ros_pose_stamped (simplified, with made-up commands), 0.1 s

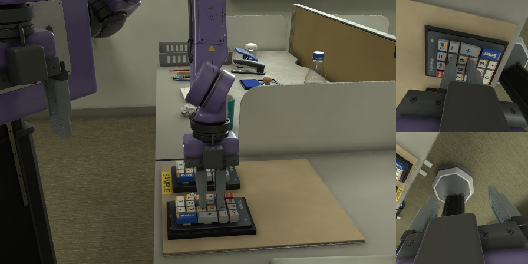R 386 -175 271, 0 0 -100, 0 -100 0, 94. L 457 123 54, 8 -9 -99, -76 -65 0, 22. Base. Camera 794 -404 466, -52 75 -40, 82 57 -1
right_pose: {position: {x: 0.3864, y: -0.1746, z: 0.2706}, orientation: {x: -1.000, y: -0.001, z: -0.001, w: 0.001}}
right_gripper: {position: 0.0940}
left_pose: {position: {x: 0.4566, y: 0.1231, z: 0.0541}, orientation: {x: 0.905, y: -0.421, z: 0.053, w: 0.024}}
left_gripper: {position: 0.0218}
base: {forward: 0.0000, left: 0.0000, turn_left: 0.000}

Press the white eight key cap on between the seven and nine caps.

right_pose: {position: {x: 0.3865, y: -0.1747, z: 0.2705}, orientation: {x: -1.000, y: -0.001, z: -0.001, w: 0.001}}
left_pose: {position: {x: 0.4564, y: 0.1236, z: 0.0544}, orientation: {x: 0.906, y: -0.421, z: 0.038, w: 0.015}}
base: {forward: 0.0002, left: 0.0000, turn_left: 0.000}
